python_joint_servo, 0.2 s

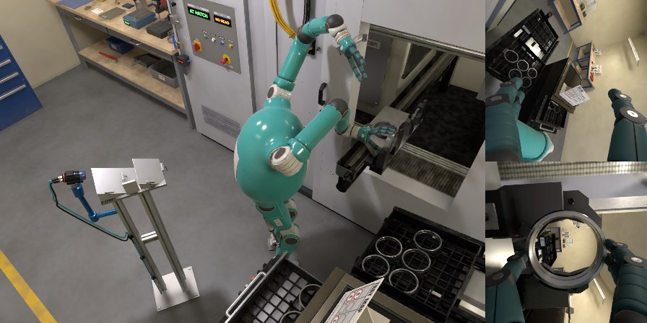R joints 136 -6 -133 89 72 -95 152, 532 -9 1068, 85 -52 0, 0 0 100, 112, tips 0 -65 147, 12 64 148, -12 64 148. L joints 155 61 -80 87 -42 55 -15, 331 -74 1528, 36 -82 -45, -22 -54 81, 126, tips 0 75 145, 12 -74 147, -12 -74 147. Torso joints 480. Base. Camera -66 -1340 2363, -6 70 -72, 100 0 -9
right.servo_j([2.378, -0.099, -2.324, 1.562, 1.255, -1.660, 2.650])
right.gripper.move(0.112)
right.move_thumb(0.000, -0.065, 0.147)
right.move_index(0.012, 0.064, 0.148)
right.move_middle(-0.012, 0.064, 0.148)
left.servo_j([2.698, 1.065, -1.394, 1.512, -0.739, 0.967, -0.263])
left.gripper.move(0.126)
left.move_thumb(0.000, 0.075, 0.145)
left.move_index(0.012, -0.074, 0.147)
left.move_middle(-0.012, -0.074, 0.147)
torso.move(0.480)
base.move(0.000, 0.000, 0.000)

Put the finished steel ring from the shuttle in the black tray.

right.servo_j([2.429, -0.070, -2.286, 1.593, 1.267, -1.671, 2.622])
right.gripper.move(0.098)
right.move_thumb(0.000, -0.026, 0.147)
right.move_index(0.012, 0.034, 0.150)
right.move_middle(-0.012, 0.034, 0.150)
left.servo_j([2.698, 1.066, -1.394, 1.515, -0.739, 0.966, -0.261])
left.move_index(0.012, -0.073, 0.147)
